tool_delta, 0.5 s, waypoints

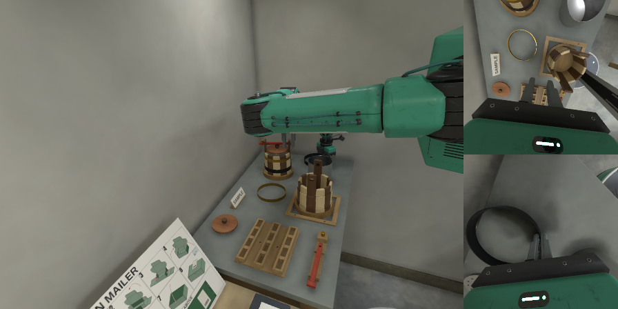R 459 743 1279, 1 100 0, 32 0 -95, 3. L 195 465 995, 0 100 0, 89 0 -45, 25. Base. Camera 770, -5 44 90, 99 11 0

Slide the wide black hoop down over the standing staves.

R466554368501500485497 L500500500 B500500500
